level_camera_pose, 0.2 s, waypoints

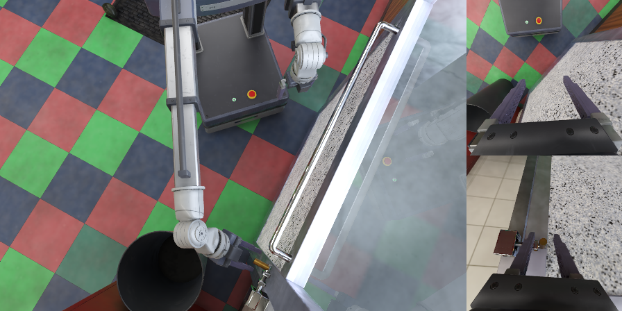R 53 905 -118, 63 71 -32, 46 0 89, 40. L 192 975 393, 0 100 0, 95 0 30, 80. Camera 1851, 0 98 19, 100 0 0
R513726220563571468546500589040 L548744348500600500595500530080

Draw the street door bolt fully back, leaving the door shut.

R516726219
